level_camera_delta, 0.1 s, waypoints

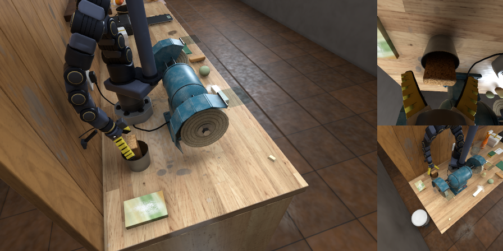R -227 521 469, 37 92 13, -29 -2 96, 79. Camera 630, -5 70 72, 100 7 0

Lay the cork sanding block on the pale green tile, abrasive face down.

R500500500499500501499
